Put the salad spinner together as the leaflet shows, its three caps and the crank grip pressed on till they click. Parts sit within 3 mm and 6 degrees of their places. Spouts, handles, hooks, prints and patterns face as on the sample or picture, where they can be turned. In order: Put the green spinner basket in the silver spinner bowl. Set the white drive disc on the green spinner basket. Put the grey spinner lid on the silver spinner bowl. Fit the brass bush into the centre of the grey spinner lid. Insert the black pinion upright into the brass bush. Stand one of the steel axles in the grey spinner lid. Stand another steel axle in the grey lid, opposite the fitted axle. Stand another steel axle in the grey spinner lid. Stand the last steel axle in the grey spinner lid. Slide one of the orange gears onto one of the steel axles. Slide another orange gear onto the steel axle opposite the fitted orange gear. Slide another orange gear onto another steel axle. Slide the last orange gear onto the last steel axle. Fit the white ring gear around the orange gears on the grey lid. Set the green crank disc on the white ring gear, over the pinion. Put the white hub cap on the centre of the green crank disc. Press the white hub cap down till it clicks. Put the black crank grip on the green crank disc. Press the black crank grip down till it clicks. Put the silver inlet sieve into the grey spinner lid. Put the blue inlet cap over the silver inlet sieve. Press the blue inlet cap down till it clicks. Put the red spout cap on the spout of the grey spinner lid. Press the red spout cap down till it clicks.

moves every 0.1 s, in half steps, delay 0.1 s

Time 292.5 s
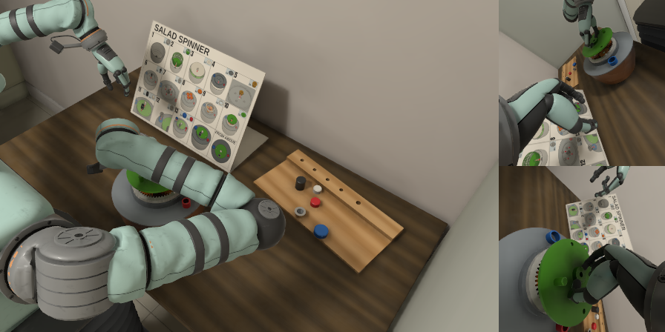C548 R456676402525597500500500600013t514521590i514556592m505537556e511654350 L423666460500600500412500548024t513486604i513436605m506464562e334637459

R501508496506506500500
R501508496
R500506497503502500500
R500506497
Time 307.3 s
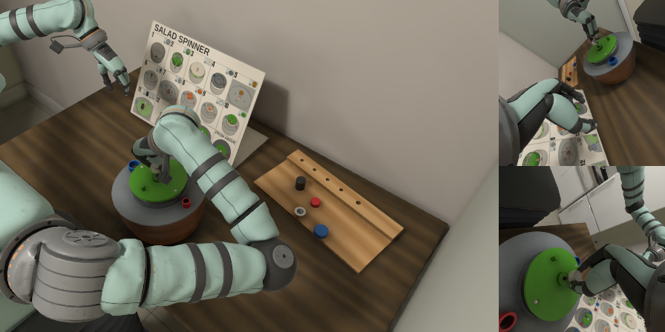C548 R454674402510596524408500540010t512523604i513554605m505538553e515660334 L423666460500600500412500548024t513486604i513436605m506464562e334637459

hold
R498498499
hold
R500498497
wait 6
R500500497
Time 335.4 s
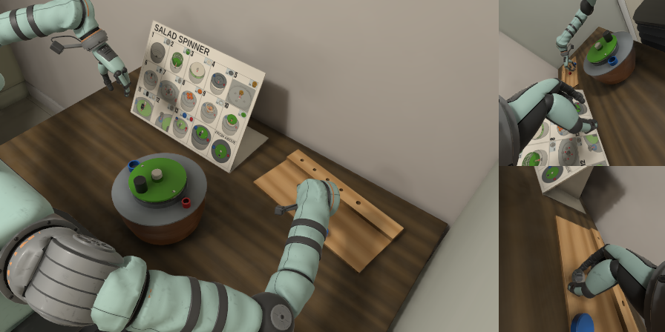C548 R541716404500600501505499600013t513520604i513555605m506536560e513670313 L423666460500600500412500548024t513486604i513436605m506464562e334636459

hold
R496492499
R490472499498502499500
R480450502496502499500
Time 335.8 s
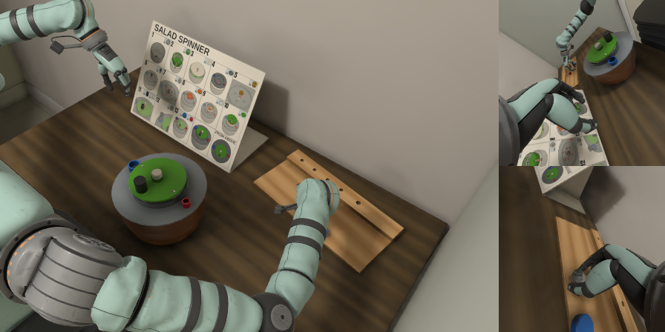C548 R540715405500600501505499600013t513520604i513555605m506536560e514669313 L423666460500600500412500548024t513486604i513436605m506464562e334636459

R449442504
R420444508496502499500
R406448509494502500500
R404448510494502500500
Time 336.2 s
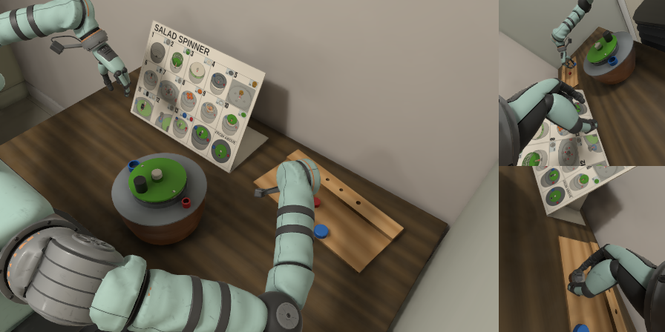C548 R527703406501600497507503600013t513520604i513555605m506536560e516665312 L423666460500600500412500548024t513486604i513436605m506464562e334636459

R403448512494502500500
R404448510494502500500
R404448510494502500500
R403448509494502500500
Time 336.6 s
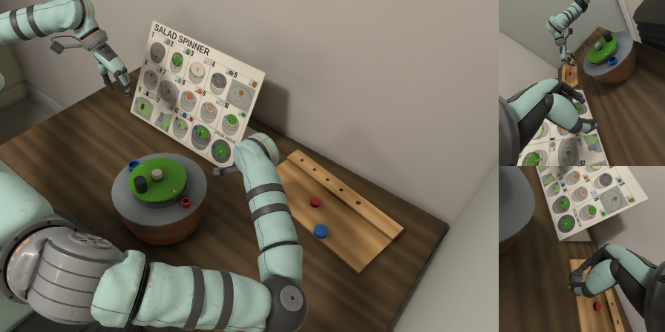C548 R507692408502600493509507599013t513520604i513555605m506536560e518660316 L423666460500600500412500548024t513486604i513436605m506464562e334636459

R403446509494502500500e502480559
R406448509494502500500
R404448510496502502500
R404450510494504500500
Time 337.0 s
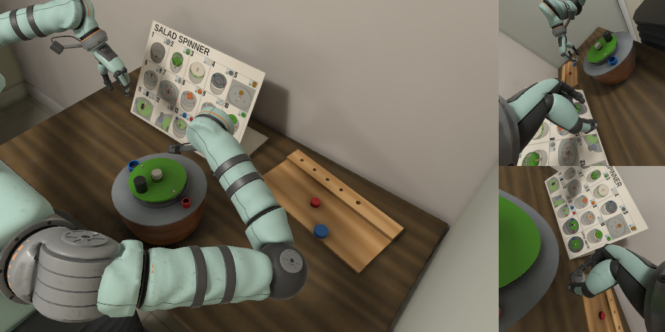C548 R485681411503599489511511599013t513520604i513555605m506536560e518655328 L423666460500600500412500548024t513486604i513436605m506464562e334637459

R402456510494504500500
R399462511494502500500
R397474509494502500500
R397488509496502502500e454472584
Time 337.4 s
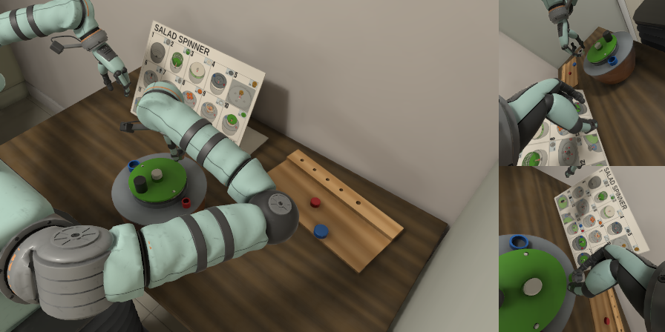C548 R463672413503599485513515598013t513520604i513555605m506536560e515644347 L423666460500600500412500548024t513486604i513436605m506464562e334637459

R397504509496502502500e444486581
R400516509494504500500e441492575
R424528506
R453534502499502502500
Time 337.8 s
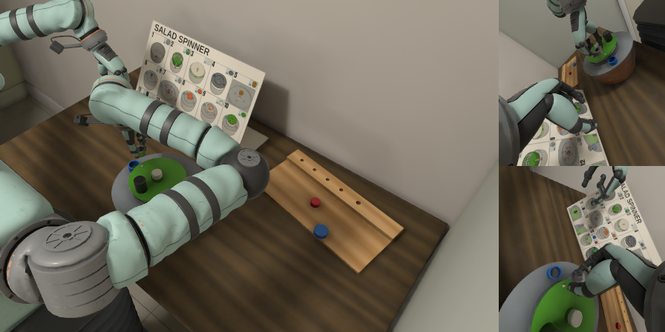C548 R441675416503598481516519597013t513520604i513555605m506536560e503638365 L423666460500600500412500548024t513486604i513436605m506464562e334636459

R480520499499500502500
R495504496
hold
hold
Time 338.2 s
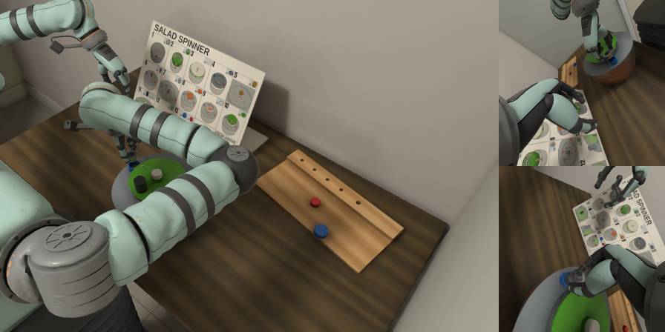C548 R437679416503598480516520597013t513520604i513555605m506536560e499640369 L423666460500600500412500548024t513486604i513436605m506464562e334637459

hold
hold
hold
hold
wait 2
